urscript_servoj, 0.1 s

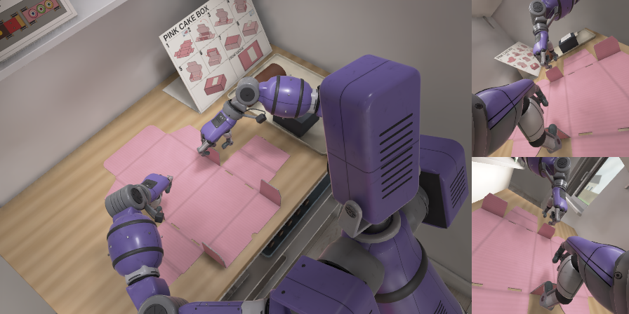R joints 88 38 -61 76 96 -62 -44, 591 -117 88, 4 10 -99, 34 93 11, 26, tips 16 18 106, 17 75 108, 6 44 74, -10 40 66. L joints 87 36 -59 76 93 -64 -43, 591 106 89, 5 -9 -99, -33 94 -11, 26, tips 16 -18 106, 16 -75 108, 6 -43 75, -10 -40 65. Torso joints 449. Base. Camera 0 474 1178, 39 -45 -80, -78 -63 -2
servoj([1.5363, 0.6650, -1.0729, 1.3208, 1.6713, -1.0906, -0.7721]) # right
rq_move(185) # right
set_thumb([0.016, 0.018, 0.106]) # right
set_index([0.017, 0.075, 0.108]) # right
set_middle([0.006, 0.044, 0.074]) # right
set_ring([-0.010, 0.040, 0.066]) # right
servoj([1.5166, 0.6328, -1.0314, 1.3238, 1.6243, -1.1126, -0.7563]) # left
rq_move(185) # left
set_thumb([0.016, -0.018, 0.106]) # left
set_index([0.016, -0.075, 0.108]) # left
set_middle([0.006, -0.043, 0.075]) # left
set_ring([-0.010, -0.040, 0.065]) # left
set_torso([0.449])
set_base([0.000, 0.000, 0.0000])

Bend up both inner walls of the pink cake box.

servoj([1.4822, 0.8009, -1.0318, 1.4059, 1.7342, -1.1135, -0.8285]) # right
set_thumb([0.016, 0.018, 0.107]) # right
set_ring([-0.010, 0.040, 0.065]) # right
servoj([1.4729, 0.7785, -1.0141, 1.4186, 1.7009, -1.1209, -0.8069]) # left
rq_move(186) # left
set_thumb([0.017, -0.018, 0.106]) # left
set_index([0.017, -0.074, 0.107]) # left
set_base([0.000, 0.000, -0.0001])
